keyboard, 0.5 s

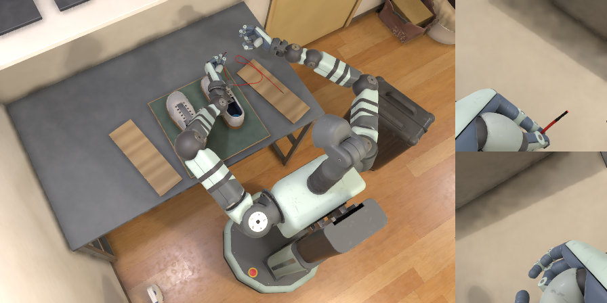R 120 1193 876, -96 17 -24, -27 -22 94, 10, tips 15 23 91, 14 56 92, 5 36 62, -8 34 56. L 59 1245 840, 54 5 84, 83 12 -54, 0, tips 13 -34 106, 14 -43 105, 5 -37 56, -8 -35 50. Base. Camera 2260, 6 94 35, 100 -6 0

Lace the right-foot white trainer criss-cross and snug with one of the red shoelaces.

R> d10 f28 w6 i15 q12 l7 L> a40 f49 s29 k8 e7 j16
